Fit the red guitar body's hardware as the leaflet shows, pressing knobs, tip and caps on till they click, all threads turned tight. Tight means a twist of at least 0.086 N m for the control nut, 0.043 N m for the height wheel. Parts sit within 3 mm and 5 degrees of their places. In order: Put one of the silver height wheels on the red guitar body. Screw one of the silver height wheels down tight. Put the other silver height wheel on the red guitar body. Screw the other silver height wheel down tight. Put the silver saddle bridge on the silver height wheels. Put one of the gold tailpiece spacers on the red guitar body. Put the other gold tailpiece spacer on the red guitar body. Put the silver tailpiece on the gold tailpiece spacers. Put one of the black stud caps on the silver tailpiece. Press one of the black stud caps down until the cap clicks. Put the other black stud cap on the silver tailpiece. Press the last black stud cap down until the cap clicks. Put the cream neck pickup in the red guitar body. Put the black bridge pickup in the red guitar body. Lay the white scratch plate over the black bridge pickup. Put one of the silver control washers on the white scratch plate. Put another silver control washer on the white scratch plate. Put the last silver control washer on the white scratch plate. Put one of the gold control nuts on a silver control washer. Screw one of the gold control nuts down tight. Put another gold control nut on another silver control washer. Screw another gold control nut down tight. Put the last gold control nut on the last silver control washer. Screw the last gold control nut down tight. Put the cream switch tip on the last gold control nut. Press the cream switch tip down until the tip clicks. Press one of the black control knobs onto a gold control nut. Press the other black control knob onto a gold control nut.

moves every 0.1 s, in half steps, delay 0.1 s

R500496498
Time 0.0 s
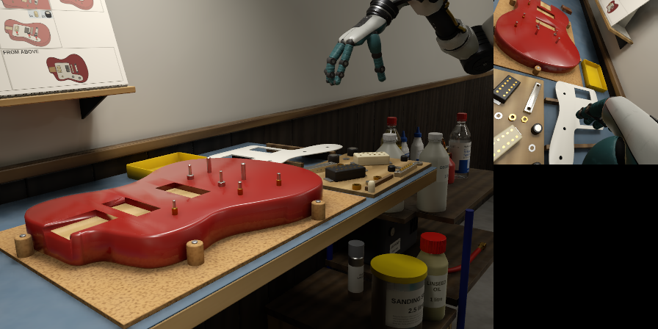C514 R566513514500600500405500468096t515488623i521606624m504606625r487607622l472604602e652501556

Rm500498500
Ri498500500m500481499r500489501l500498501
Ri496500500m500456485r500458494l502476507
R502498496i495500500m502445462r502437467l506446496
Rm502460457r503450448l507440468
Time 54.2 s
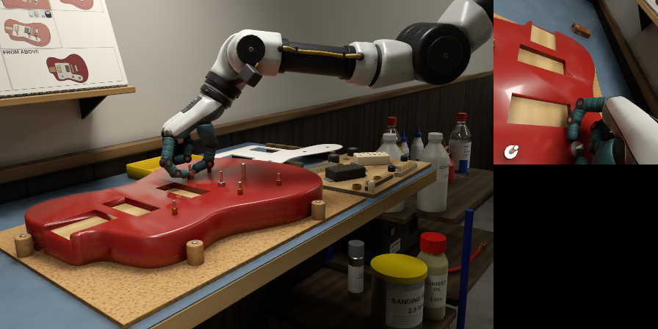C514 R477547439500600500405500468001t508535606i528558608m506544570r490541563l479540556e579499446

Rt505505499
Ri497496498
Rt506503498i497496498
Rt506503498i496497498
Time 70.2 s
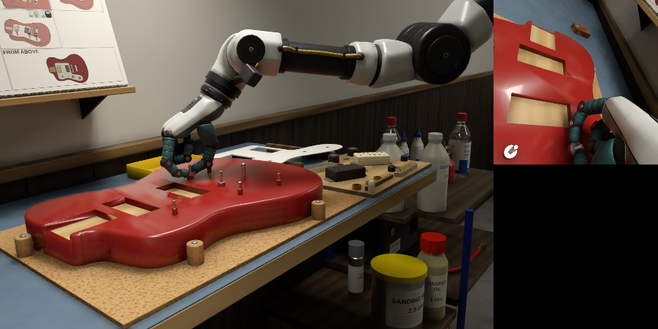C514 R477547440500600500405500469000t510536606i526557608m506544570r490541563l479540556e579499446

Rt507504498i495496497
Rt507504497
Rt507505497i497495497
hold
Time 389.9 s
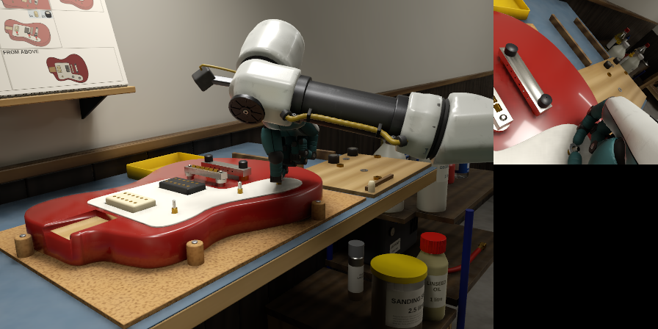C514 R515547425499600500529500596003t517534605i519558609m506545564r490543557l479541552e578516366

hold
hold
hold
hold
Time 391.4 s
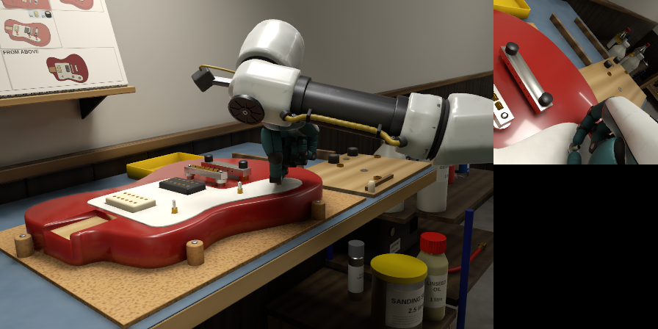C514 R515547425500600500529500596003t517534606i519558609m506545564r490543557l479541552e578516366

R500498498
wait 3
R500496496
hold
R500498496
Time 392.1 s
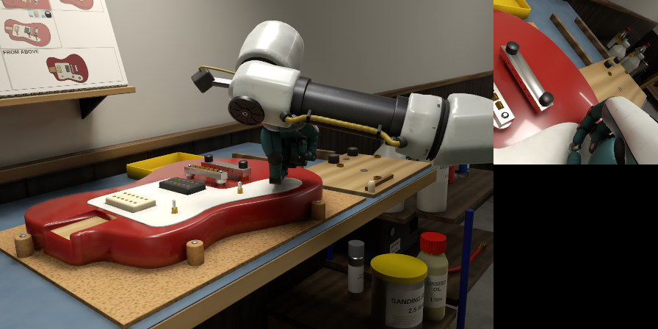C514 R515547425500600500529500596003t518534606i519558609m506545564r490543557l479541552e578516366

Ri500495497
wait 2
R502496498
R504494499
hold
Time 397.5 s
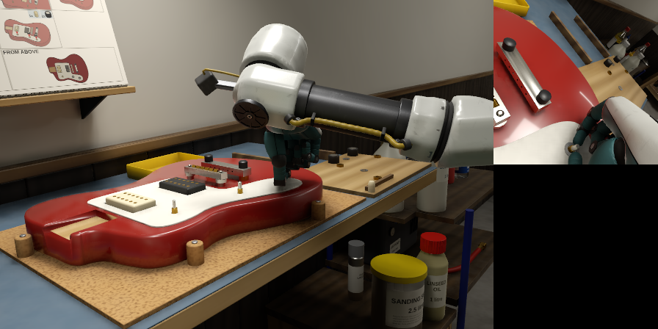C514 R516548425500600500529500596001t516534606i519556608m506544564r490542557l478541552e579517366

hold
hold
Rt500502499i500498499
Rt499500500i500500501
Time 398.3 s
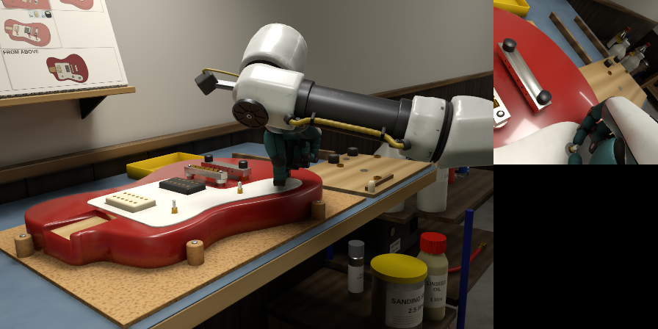C514 R516548425500600500529500596006t516531607i519559608m506544564r490542557l478541552e579517366

Rt501499499m500500506r500500504
Rm500500506r500498506l501498505
Rr500498504
Rm500500503r500498503l501499503
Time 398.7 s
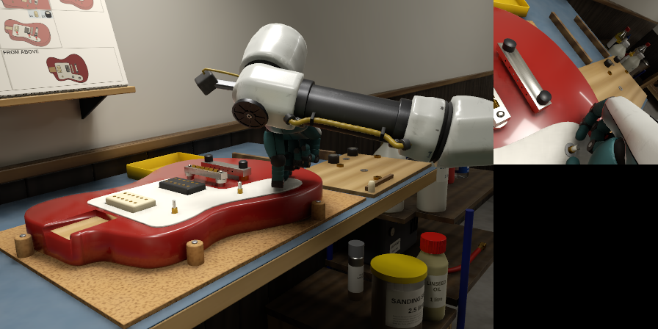C514 R516548425500600500529500596011t517528606i518565608m506544572r490541563l478539557e579517366

Rr500500502
Rl500500501
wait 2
R500488496
R500478496
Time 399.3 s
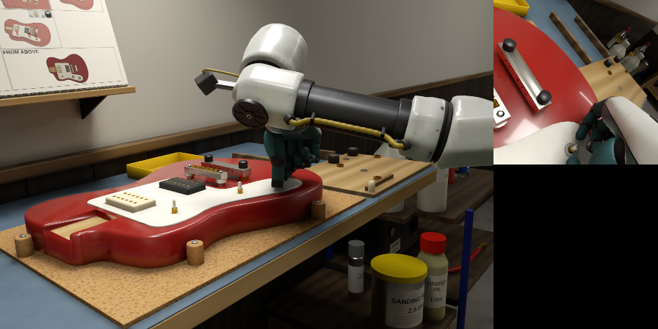C514 R516548425500600500529500596011t517528606i518565608m506544574r490541566l479539559e579517366

R500460498
R502450498
R504452502
R507462507502498500500
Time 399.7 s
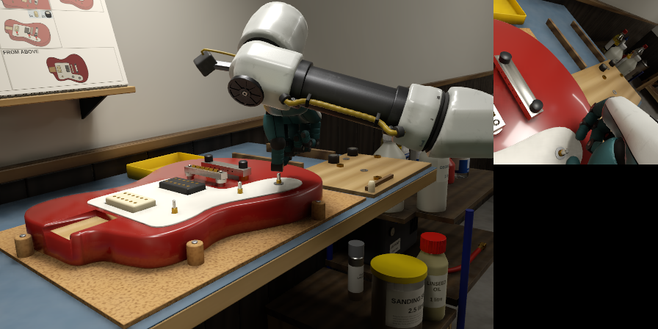C514 R516540425500600500529500596011t517528606i518565608m506544574r490541566l479539559e577516367

R516470516
R525476527500498500500
R537480541500496500500
R548482554500496500500
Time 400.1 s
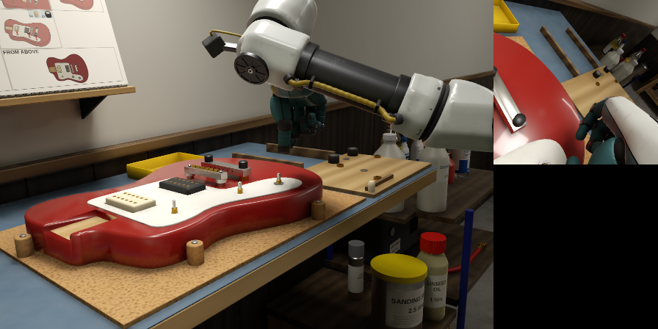C514 R521535431500600500527500596011t517528606i518565608m506544574r490541566l479539559e580517372

R558484570500494500500
R565488578500494498500
R570490585500494498500
R570494583500494500500
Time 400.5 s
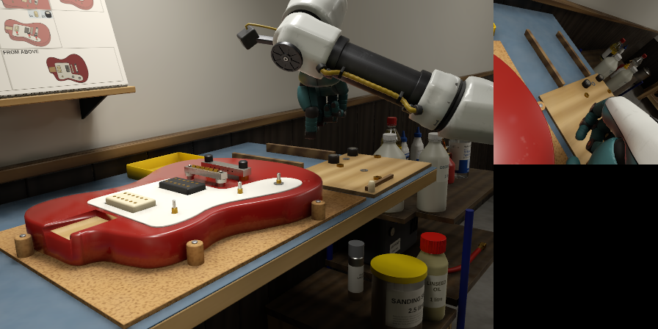C514 R532533444500600500524500597011t517528606i518565608m506544574r490541566l479539559e589518383

R567496579500494500500
R560498570500494500500
R553500563502494500500
R549504558502496500500
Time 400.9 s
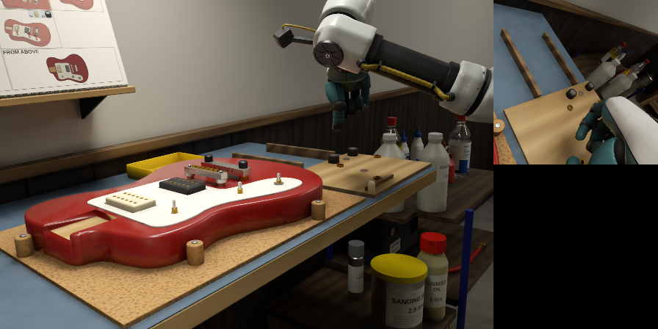C514 R545534461500600500519500598011t517528606i518565608m506544574r490541566l479539559e605516400

R544508554500496500500
R540512549500496500500
R537516543
R534518538502498500500
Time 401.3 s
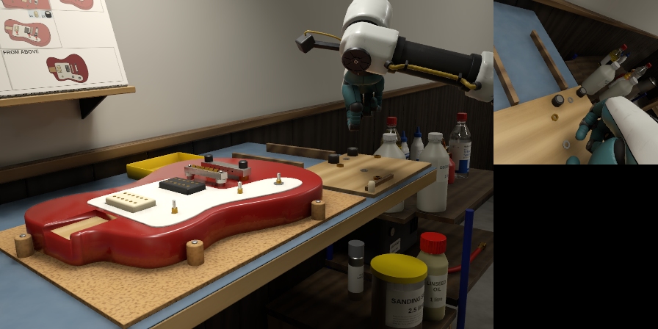C514 R554536472500600500516500599011t517528606i518565608m506544574r490541566l479539559e618510410

R528522534500496500500
R525526527
R519530523500498500500
R516534518502498500500
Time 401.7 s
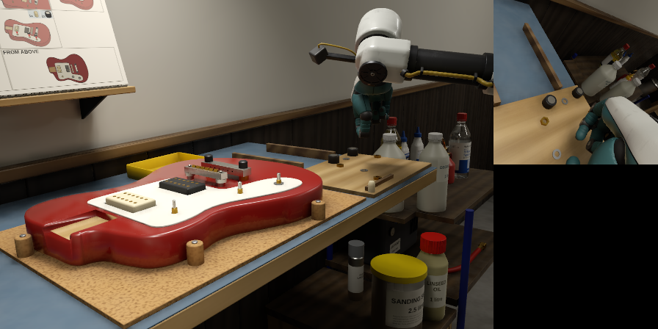C514 R560543479500600500514500599011t517528606i518565608m506544574r490541566l479539559e627506415

R511538511502496500500
R507538507
R504532502500498500500
R502522500
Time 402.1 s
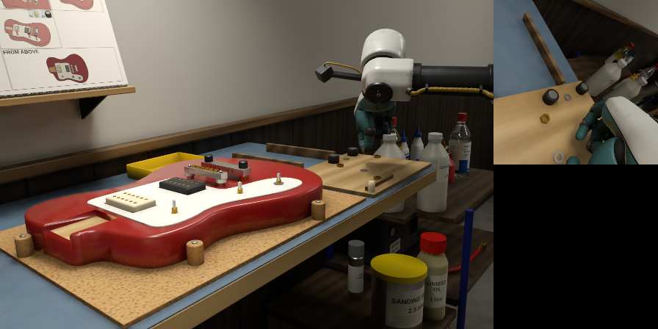C514 R562550482500600500512500599011t517528606i518565608m506544574r490541566l479539559e628507414

R500510498
hold
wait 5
R498498498
hold
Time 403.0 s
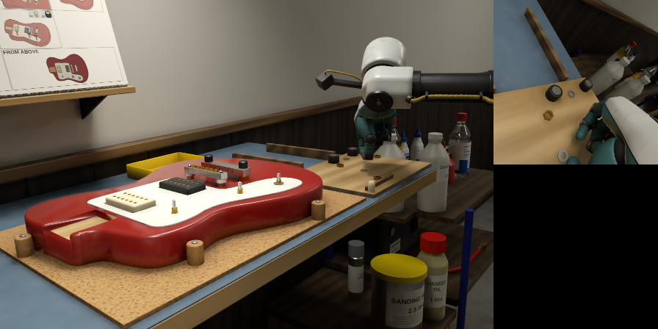C514 R562553482500600500512500599011t517528606i518565608m506544574r490541566l479539559e628508413

hold
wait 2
R500500498
R500502496
R500504496
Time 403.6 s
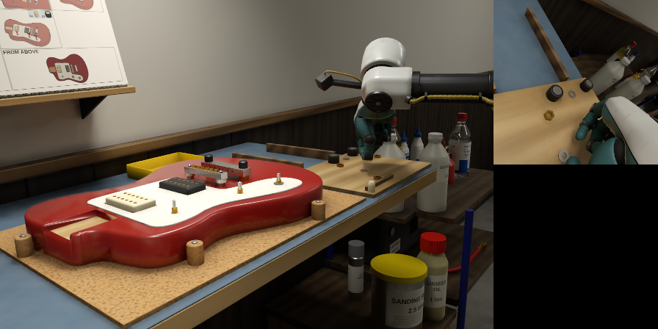C514 R562553482500600500512500599011t517528606i518565608m506544574r490541566l479539559e627509412

R499506496
R500508498
R500506498
R500506498
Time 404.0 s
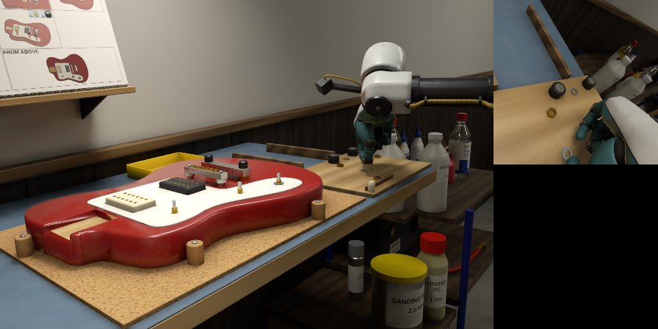C514 R562555481500600500512500599011t517528606i518565608m506544574r490541566l479539559e627509411

R500508498
R500508498
R498508498
R498508498
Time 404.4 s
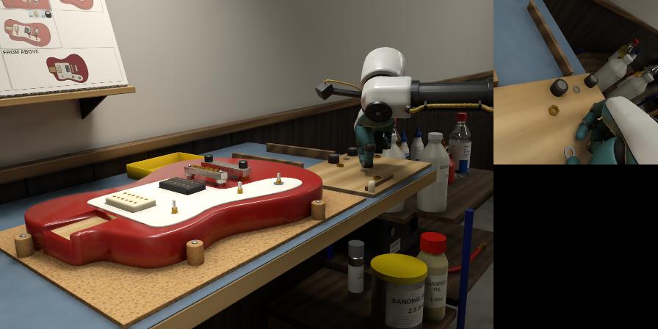C514 R562558481500600500512500599011t517528606i518565608m506544574r490541566l479539559e626510410

R500508498
R500508498
R500508498
R500496498
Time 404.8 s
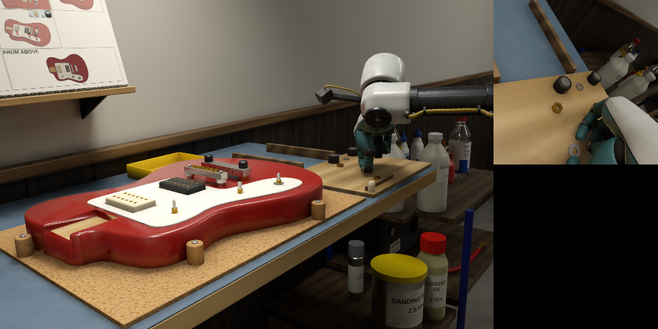C514 R562560482500600500512500599011t517528606i518565607m506544574r490541566l479539559e626511410

hold
hold
hold
hold
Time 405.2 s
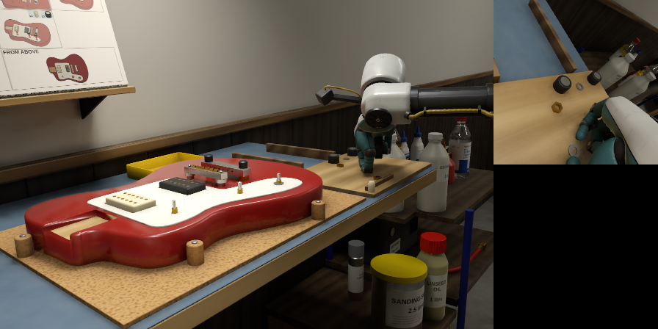C514 R562560481500600500512500599011t517528606i518565608m506544574r490541566l479539559e626511410

hold
Rt501502500i500498500
Rt500505500i500495500
hold
Ri501495500
Rt500502500i500495500
Ri500495500
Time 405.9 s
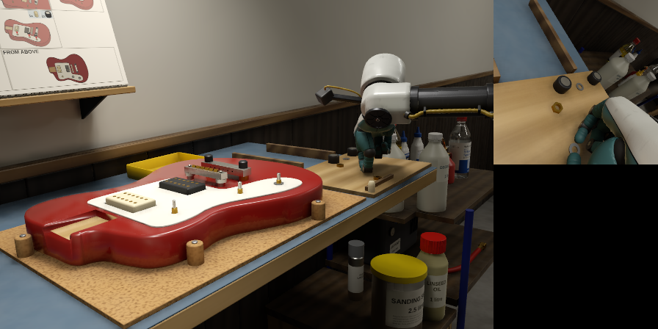C514 R562560482500600500512500599004t517533606i518560608m507544574r490541566l479539559e626511410

R499498496t500499499i500499499
Rt501502498i501497498m500500498r500500498l500500498
Rm500500497r500500497l501500497
Rt501504499i501496499m500500497
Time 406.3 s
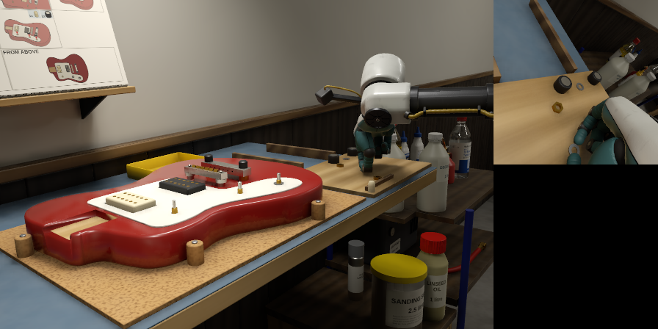C514 R562560481500600500512500599004t517532606i518558608m507544573r490541565l479539559e626511410

Rm500500497r500500497l501501497
Rm500500497r500500497
Rt500503498i500496498m500500497l500500498
Rm500500497r500500497l500500498
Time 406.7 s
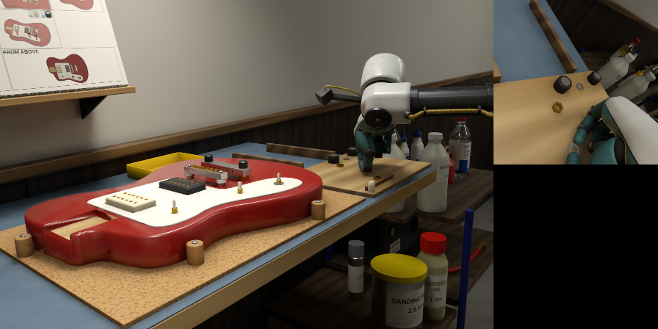C514 R562559481500600500512500599003t518533606i519559608m507544569r490541561l479540555e626511410

R500496498
R500488498m500500497r499501498l500501498
R500476498
R500460498500498500500
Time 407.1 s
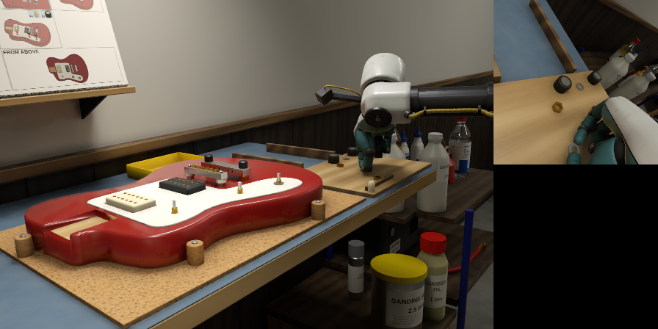C514 R562558481500600500512500599003t518533606i518559608m507544565r490541558l479540553e626510410

R500450498500496500500m500501499r500501499
R497450496500492500500
R495452491500488500500
R491456489500488500500
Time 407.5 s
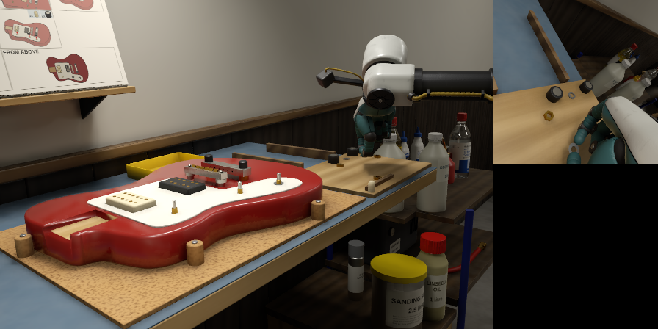C514 R561550481500600500508500600004t518533606i518559608m507545564r490542558l479541552e630506415

R488460484500488500500
R482464480500488500500
R479464475500486500500
R473466473500486500500
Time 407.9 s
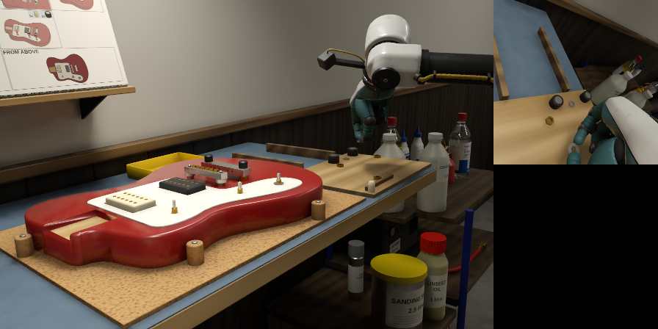C514 R558542478500600500499500600004t518533606i518559608m507545564r490542558l479541552e631504416

R470470468500486500500
R466476462500484500500
R463476459500482500500
R459480455500482500500
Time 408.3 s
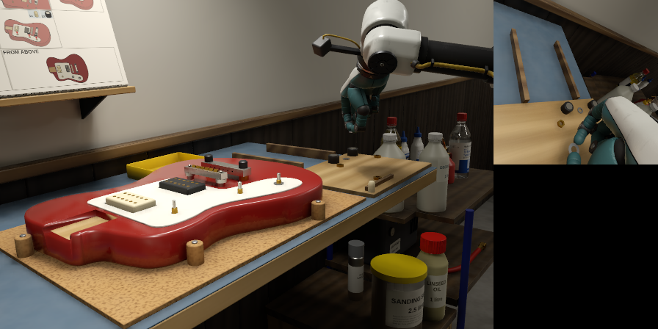C514 R552537471500600500488500599004t518533606i518559608m507545564r490542558l479541552e628507414

R455482452500482500500
R452486448500480500500
R448488443500478500500
R445492439500476500500
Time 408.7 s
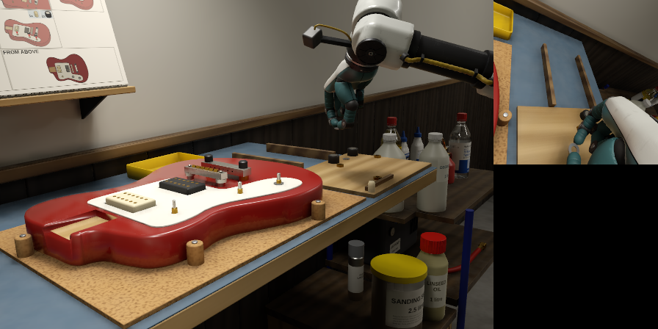C514 R543534462500600500474500597004t518533606i518559608m507545564r490542558l479541552e619513407

R440494434500474500500
R432496427500472500500
R427498421500470500500
R423498418500468500500
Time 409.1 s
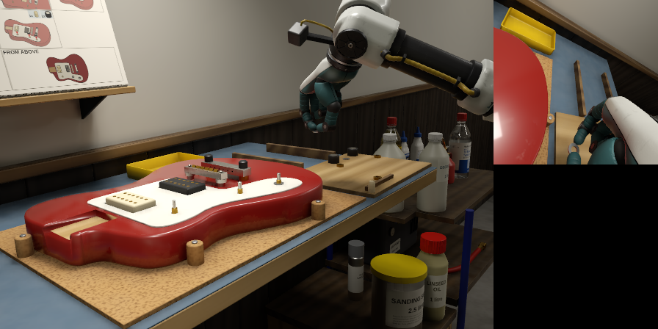C514 R530533448500600500457500590004t518533606i518559608m507545564r490542558l479541552e605519394

R423498418500468500500
R425500418500468500500
R429504419500468500500
R433506425500470502500
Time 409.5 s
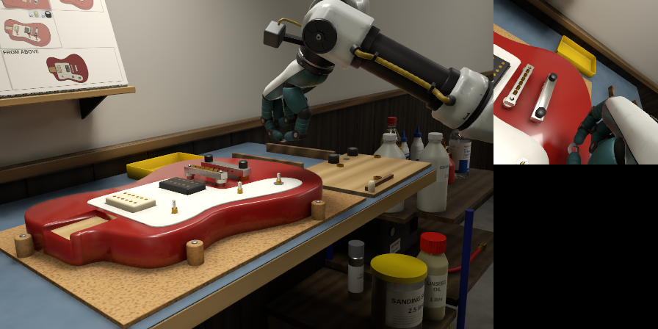C514 R514534432500600500437500578004t518533606i518559608m507545564r490542558l479541552e591521379

R440506434500474502500
R450510444500478500500t500502499i501495497l500501500
R461512455500482500500
R474514467500486502500
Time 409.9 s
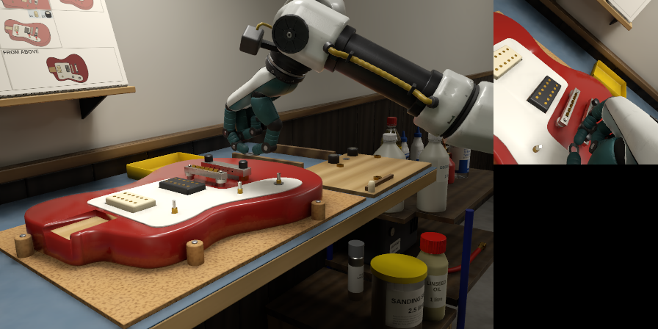C514 R501536419500600500424500565004t517533607i518559608m507545564r490542558l478541552e584519369

R483514478500490502500
R492516487500494500500
R497514494500496500500
hold
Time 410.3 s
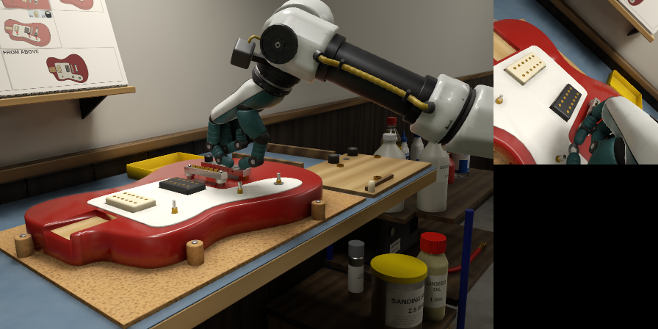C514 R498540416500600500420500560004t517533607i518558608m507545564r490542557l478542552e584519367

R502500498
hold
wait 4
R504496499
hold
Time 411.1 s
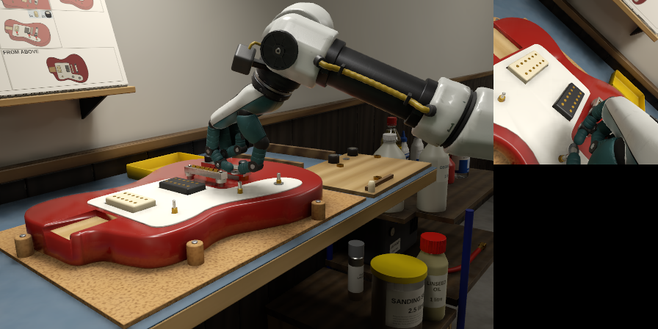C514 R498541416500600500420500560004t517533607i518558608m507545564r490542557l478542552e584520367

hold
R500496496
hold
hold
R502500496
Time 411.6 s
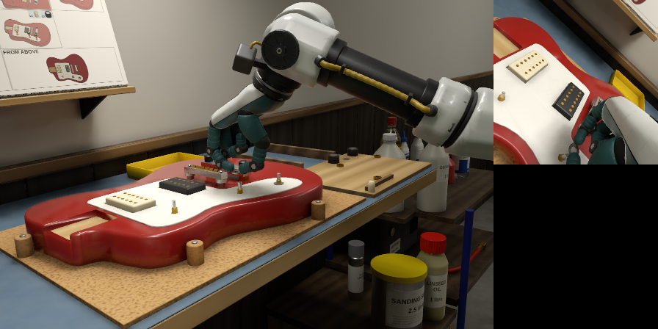C514 R498540416500600500420500560004t517533607i518558608m507545564r490542557l478542552e584520367

R504502497
R504504497
R504502497t500503498i501496498
R504504497
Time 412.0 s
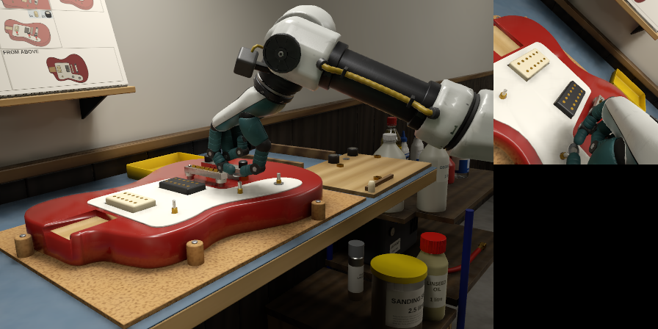C514 R499542415500600500420500560004t517533607i518558608m507545564r490542557l478542552e585520367

R502506496
R500508498
R500508498
R502508498
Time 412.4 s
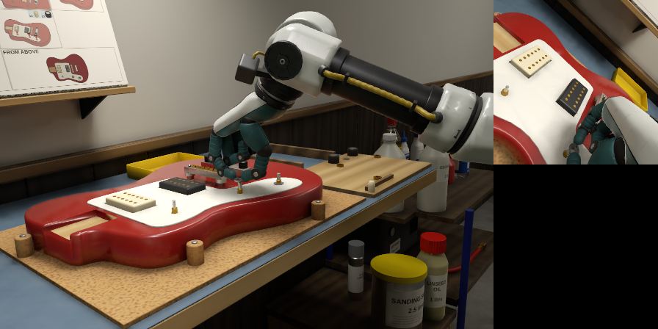C514 R499544415500600500420500560004t517533607i519558608m507545564r490542557l478542552e586521367

R502508498
R502508498
R500506496
R500506496
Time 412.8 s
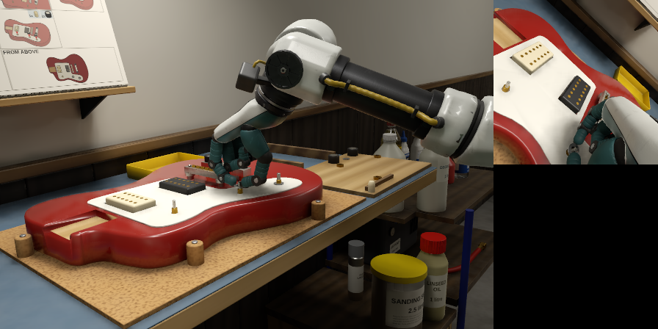C514 R499546415500600500420500560004t517533607i519558608m507545564r490542557l478542552e587521367

R502508496
R502510498
R500510498t500504498
R500496498
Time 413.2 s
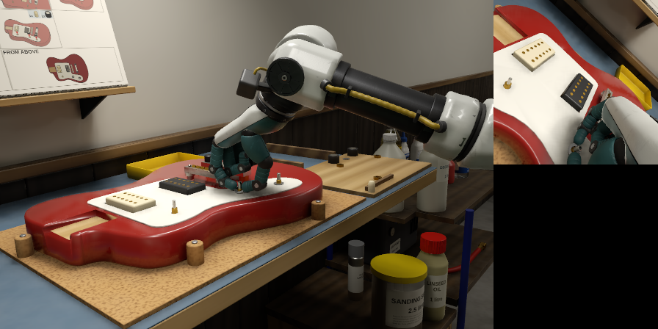C514 R499548415500600500420500560003t517533606i519558607m507545564r490542557l478542552e587521366

hold
hold
hold
hold
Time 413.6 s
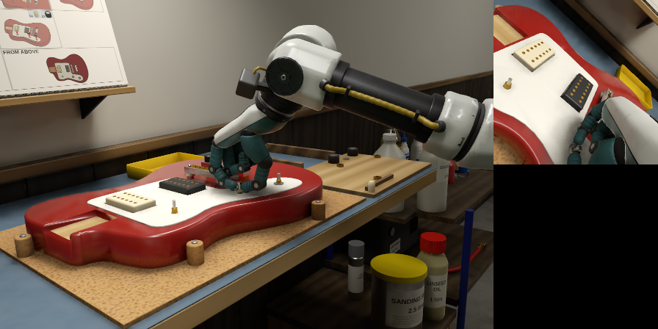C514 R499547415500600500420500560003t517533606i519558607m507545564r490542557l478542552e587521367

hold
Rt501503498i500496499
R500498496t501502499i500497500m500500502r500500501l500499501
R500500496m500499503
R502502496r500500502l501499502
